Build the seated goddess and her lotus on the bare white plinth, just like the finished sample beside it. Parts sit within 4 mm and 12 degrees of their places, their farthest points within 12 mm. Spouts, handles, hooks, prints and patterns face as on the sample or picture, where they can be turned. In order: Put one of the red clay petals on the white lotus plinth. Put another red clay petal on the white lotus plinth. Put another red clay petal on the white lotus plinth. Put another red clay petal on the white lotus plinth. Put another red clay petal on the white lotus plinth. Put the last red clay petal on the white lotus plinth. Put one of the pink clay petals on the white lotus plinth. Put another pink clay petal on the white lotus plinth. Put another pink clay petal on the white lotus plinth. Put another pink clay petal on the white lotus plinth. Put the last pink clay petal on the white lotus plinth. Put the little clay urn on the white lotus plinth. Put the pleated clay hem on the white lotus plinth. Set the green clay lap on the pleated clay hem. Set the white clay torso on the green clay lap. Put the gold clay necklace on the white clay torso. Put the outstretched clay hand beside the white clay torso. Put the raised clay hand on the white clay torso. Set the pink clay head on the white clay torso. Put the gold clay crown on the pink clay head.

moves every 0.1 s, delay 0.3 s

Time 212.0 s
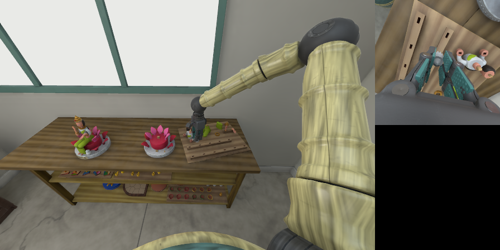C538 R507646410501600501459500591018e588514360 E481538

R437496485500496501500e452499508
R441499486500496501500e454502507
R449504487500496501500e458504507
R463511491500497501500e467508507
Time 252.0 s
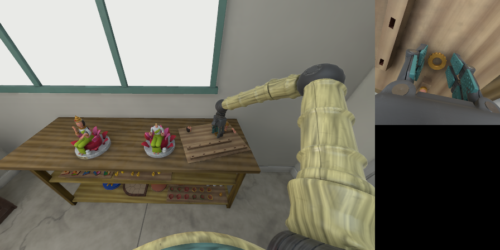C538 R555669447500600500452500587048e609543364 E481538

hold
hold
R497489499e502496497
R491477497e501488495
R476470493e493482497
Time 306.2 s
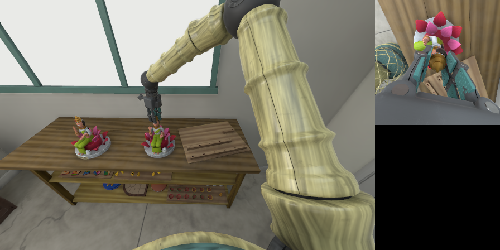C538 R450616419496600504552499585031e535497354 E481538

R499517499
R499501502500500500500
R499501501498500500500
hold
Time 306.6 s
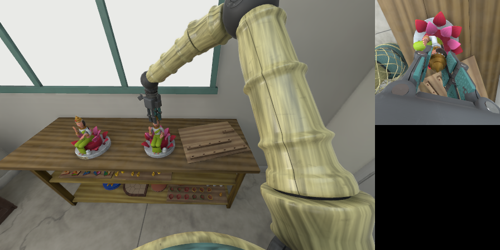C538 R450616419496600504552499585031e534497354 E481538

hold
hold
hold
R500500500
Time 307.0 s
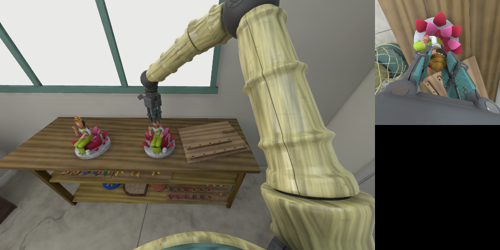C538 R450616419496600503552500585031e534497354 E481538

hold
hold
R499500500
hold
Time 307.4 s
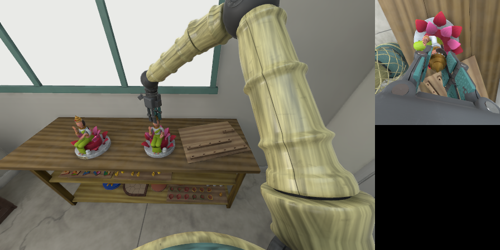C538 R450616419496600503552500585031e535497353 E481538

R499500500500500500510
hold
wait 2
R500499499
R500497499500501500500
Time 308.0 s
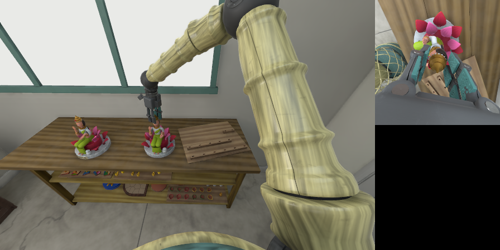C538 R450616419496600503552500585041e534497354 E481538

R500496500500502500480
hold
hold
hold
hold
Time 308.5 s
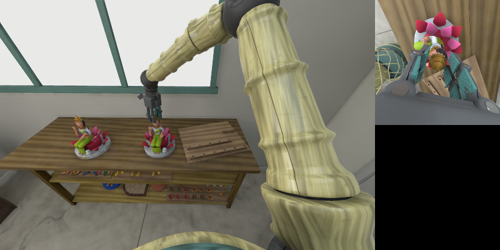C538 R450615419496600503553500585038e535496353 E481538

hold
R500501499
R500503499
R500505500
R500506500
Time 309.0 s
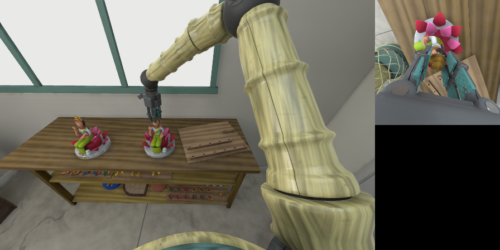C538 R450615419496600503553500584032e535496353 E481538

R500509501
R500511501
R500501501500500500500
hold
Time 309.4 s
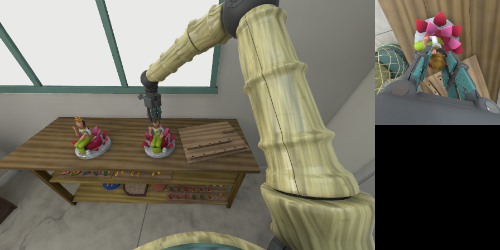C538 R450616419496600503553500585032e534497354 E481538

hold
hold
hold
hold
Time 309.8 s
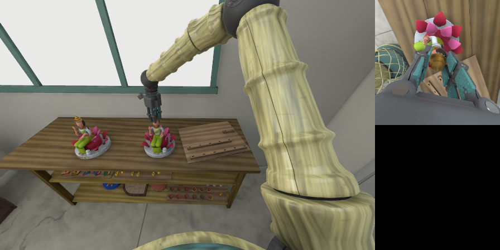C538 R450615419496600502553500585032e534497353 E481538

R500500500
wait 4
R500500500500500500511
hold
hold
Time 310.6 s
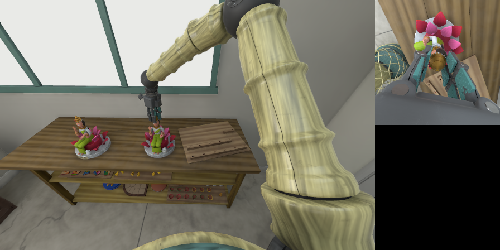C538 R450616419496600502553500585032e534497353 E481538

hold
R499494500
R500484499
R501473493
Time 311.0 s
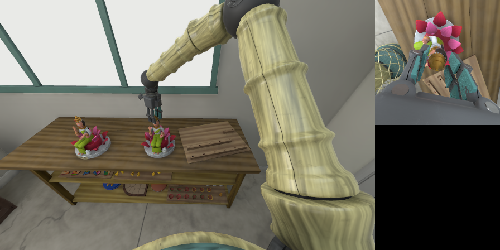C538 R450616419496600502553500585043e534497353 E481538

R504465483
R506467471500500500540
R509477460500500500540
R510487458500500500540e517477477
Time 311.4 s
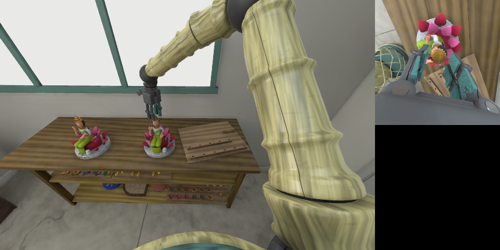C538 R451608417496600502553500585043e536493350 E481538

R509492462499500500524
R507495470
R505496478
R503497486
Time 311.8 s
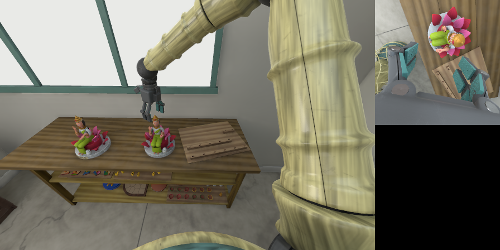C538 R455598401495600503553500584088e543482340 E481538

R501499494
hold
R500501500500500500500
hold
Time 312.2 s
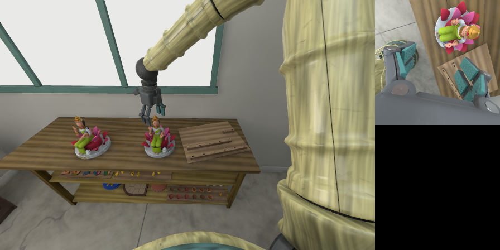C538 R457597392495600502553500585090e546477334 E481538

hold
hold
hold
hold
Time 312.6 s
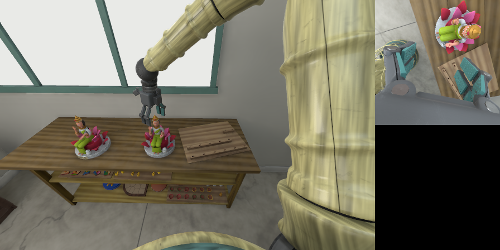C538 R457597392495600502553500585090e546477334 E481538

R499499500
hold
hold
hold
hold
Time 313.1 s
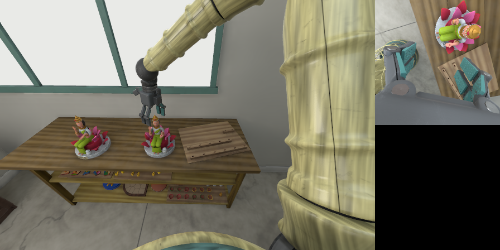C538 R457597392495600502553500585090e546477334 E481538

hold
hold
hold
hold
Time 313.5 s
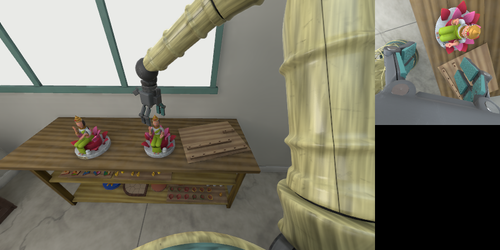C538 R457597392495600502553500585090e546477334 E481538

hold
hold
hold
hold
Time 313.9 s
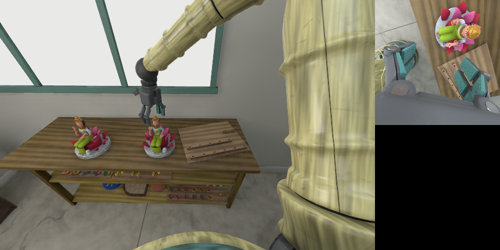C538 R457597392495600502553500585090e546477334 E481538

done
